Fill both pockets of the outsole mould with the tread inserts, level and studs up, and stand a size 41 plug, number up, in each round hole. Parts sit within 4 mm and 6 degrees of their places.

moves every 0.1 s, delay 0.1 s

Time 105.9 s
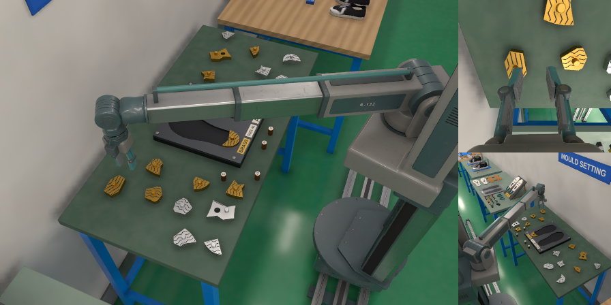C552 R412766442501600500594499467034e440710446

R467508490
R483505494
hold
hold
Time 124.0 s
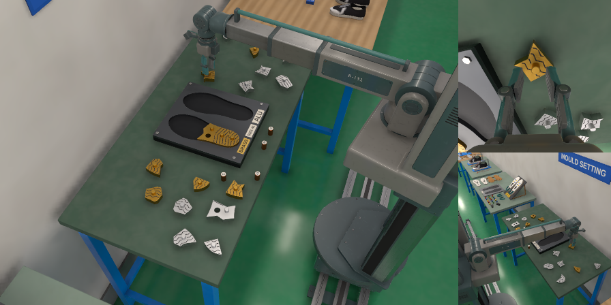C552 R476782571500600499554500584033e497724559

R500507500
hold
hold
hold
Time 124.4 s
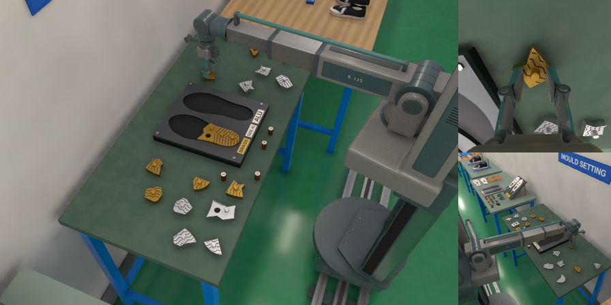C552 R476785571500600500554500584033e497727559

R500500500500500500467
hold
hold
hold
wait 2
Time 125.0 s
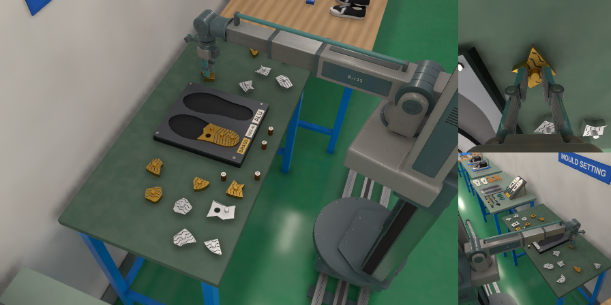C552 R476785571500600500554500584014e497727559

hold
hold
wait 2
R500486500
R500472498
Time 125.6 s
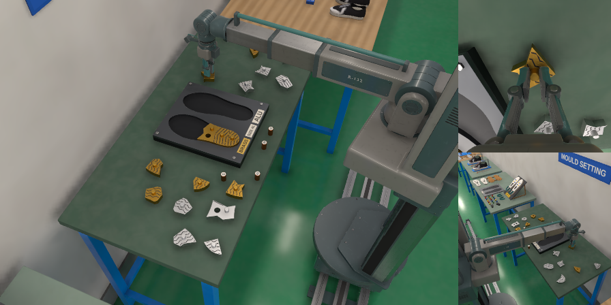C552 R476785571500600500554500584013e497727559

R500461489500496500500
R499457477500492500500
R497461459500485500500
R496468444500479500500
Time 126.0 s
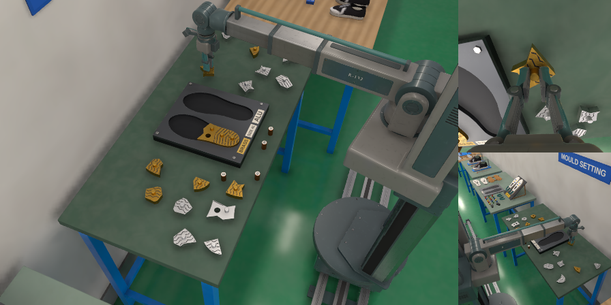C552 R476774568500600500550500587013e497719556

R496477432500475500500
R495486426500472500500
R495492423500471500500
R494496421500470500500
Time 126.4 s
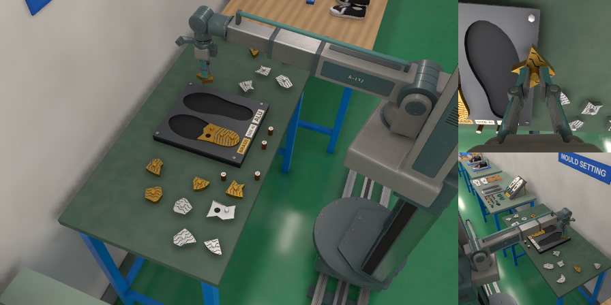C552 R474767547500600500525500597013e497712539

R495499421500470500500
R495500421500470500500
R495503423499471500500
R495506427499473500500
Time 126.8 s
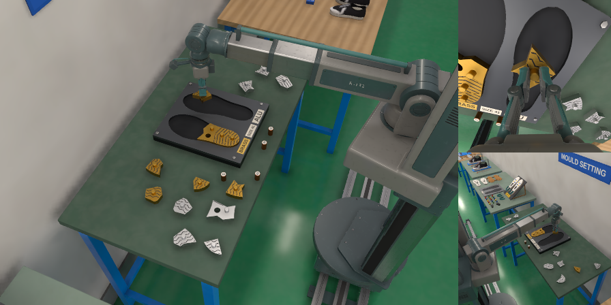C552 R472767522500600501492499600013e496711518

R496510438499477500500
R497511452500482500500
R498508470500489500500
R499504484
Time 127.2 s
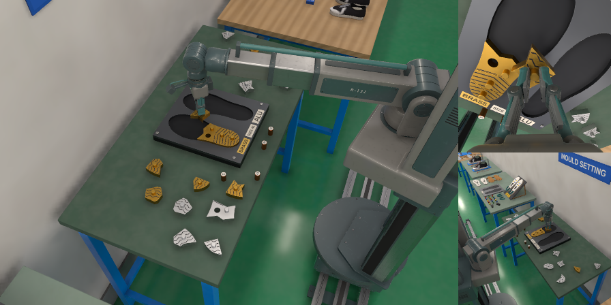C552 R471770503500600501468500595013e495714500

hold
R500500498
hold
hold
R500506500
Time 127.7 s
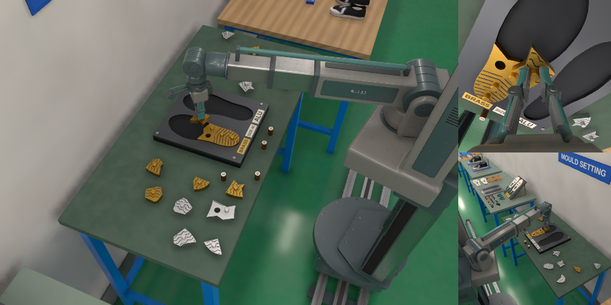C552 R470771501500600500465500594013e495715497

R500513500
R500517500
R500517500
R500517500
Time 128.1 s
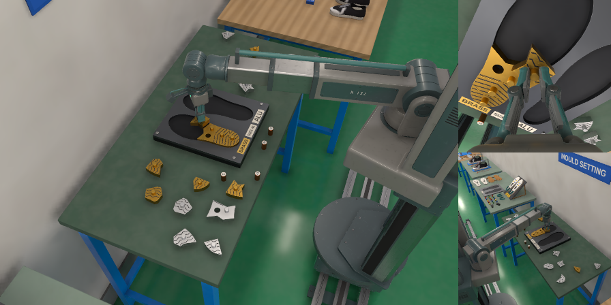C552 R470775501500600500465500594013e495718496

R500516500
R500512500
R501506500500499500500
hold
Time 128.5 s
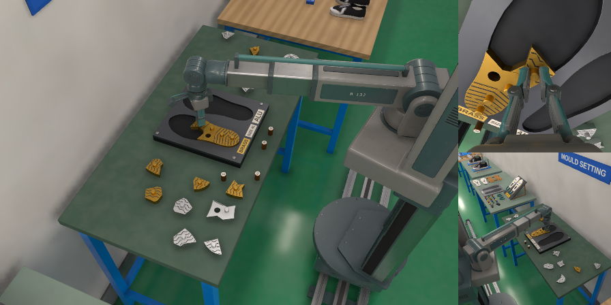C552 R470780501500600500465500594013e495722497

hold
hold
R500501500500500500510
hold
hold
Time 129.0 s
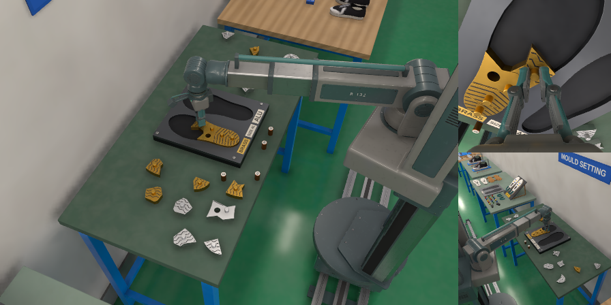C552 R470780501500600500465500594013e495723497

hold
R500500500
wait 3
R500487500
R499474498500500500509
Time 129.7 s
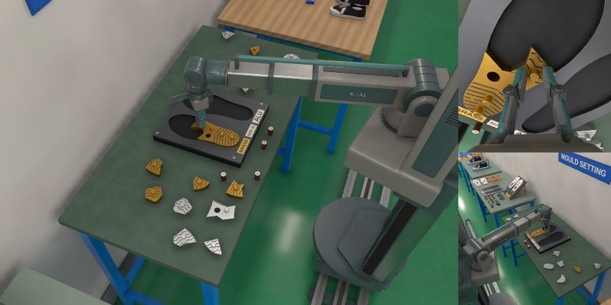C552 R470780501500600500465500594024e495723497

R494464489
R488462477
R479467459
R472475445500499500500
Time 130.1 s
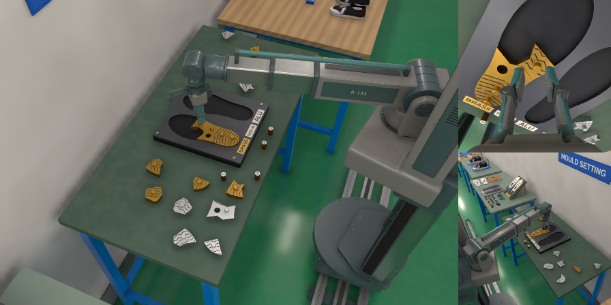C552 R469771498500600500465500594032e494715494

R466485432
R463493426
R461498422500499500500
R461500421
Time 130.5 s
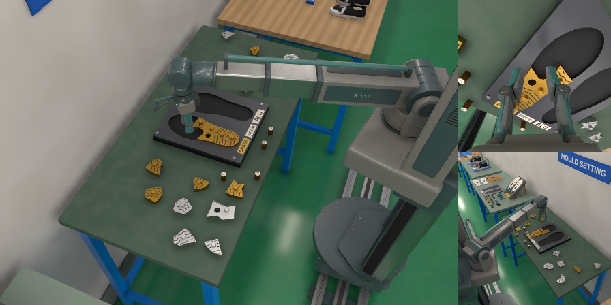C552 R459765479500600501464499593033e484710478

R460507420
R461515421499499500500
R461522423
R464525427499499500500
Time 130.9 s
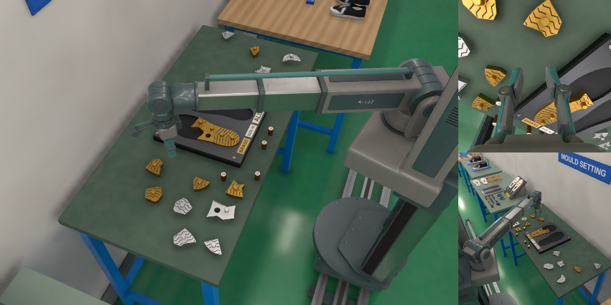C552 R447767454500600501463499593033e471711457

R469526438
R476528451
R485530469
R493531484
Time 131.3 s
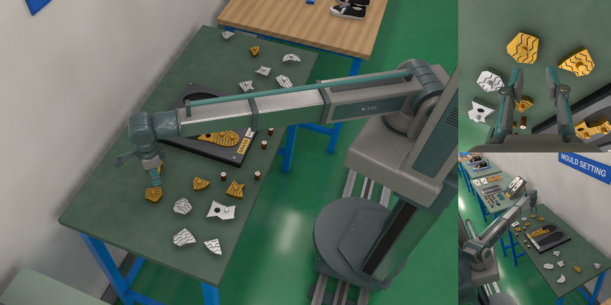C552 R436775434501600501463500593033e460718439

R497528494
R499522498
R500513499500499500500
R500507500
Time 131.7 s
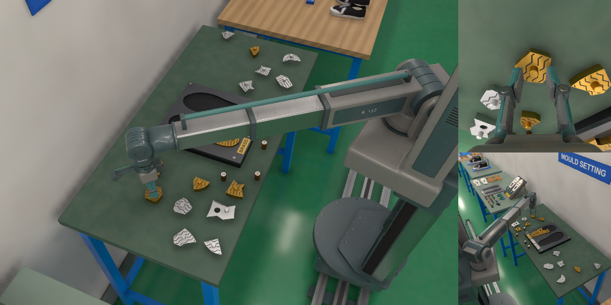C552 R434784430501600500463500593033e458726435

hold
hold
hold
R500500500500500500467
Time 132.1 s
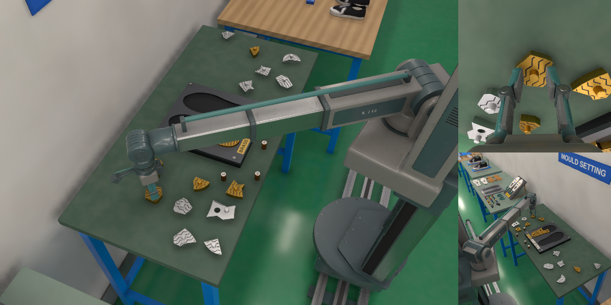C552 R434785430501600500462500592033e458727435

hold
hold
hold
hold
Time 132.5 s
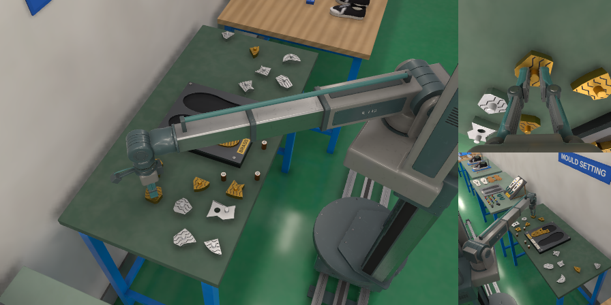C552 R434785430501600500462500592014e458727435

hold
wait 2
R500486500
R501472502500499500500
R506460511500493500500
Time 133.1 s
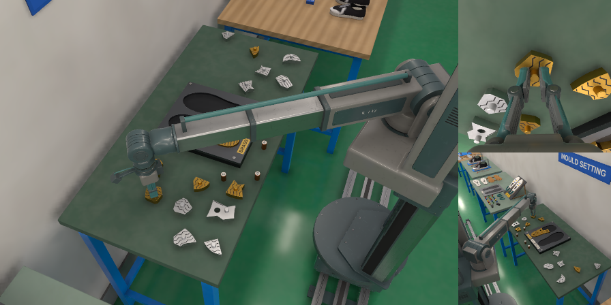C552 R434785430501600500462500592013e458727435

R513456524500485500500
R522460542500474500500
R530467558500464500500
R536477570500456500500
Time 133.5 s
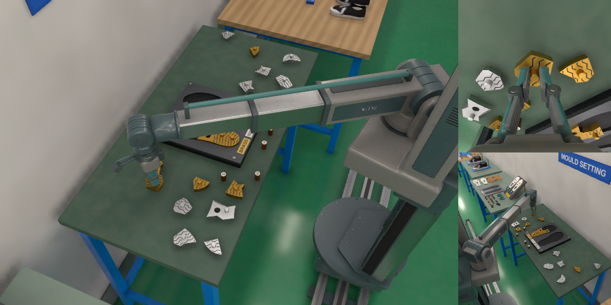C552 R437773436501600500450500587013e462716440

R540486576500452500500
R541493579500450500500
R542497580500449500500
R541502579500449500500
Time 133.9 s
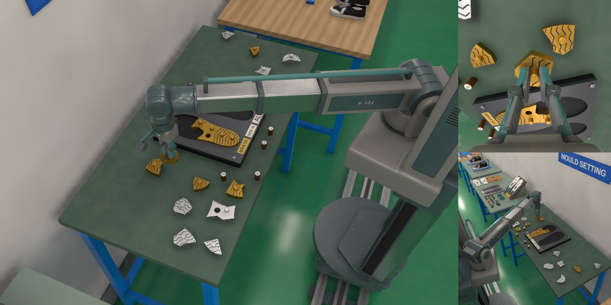C552 R449767458500600500415500553013e474711460

R539506574500452500500
R533510563501459500500
R526511549501468500500
R517508531501479500500
